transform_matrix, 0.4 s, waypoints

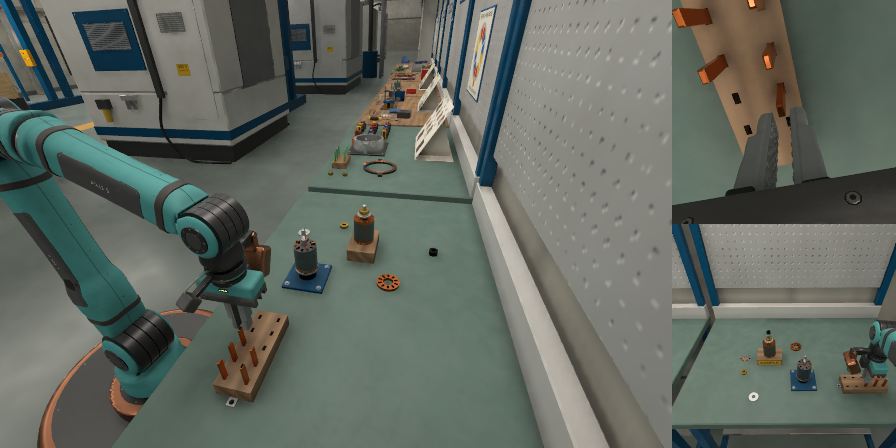R 472 27 84, 0 0 -100, -98 -21 0, 12. Camera 829 -254 555, -38 76 -52, 90 43 -3
matrix: 0.211 -0.977 0.000 0.472 -0.977 -0.211 0.004 0.027 -0.004 -0.001 -1.000 0.084; gripper: 0.012

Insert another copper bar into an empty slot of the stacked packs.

matrix: 0.211 -0.977 0.000 0.472 -0.977 -0.211 0.004 0.028 -0.004 -0.001 -1.000 0.084; gripper: 0.000
